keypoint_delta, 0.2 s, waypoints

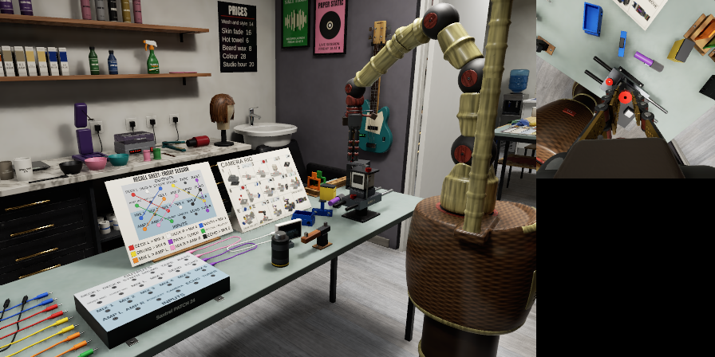R 353 357 1634, 0 100 0, 9 0 100, 23. Base. Camera 629, 0 27 96, 100 1 0

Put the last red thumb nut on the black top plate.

R500508499500501511498501490 B500499500
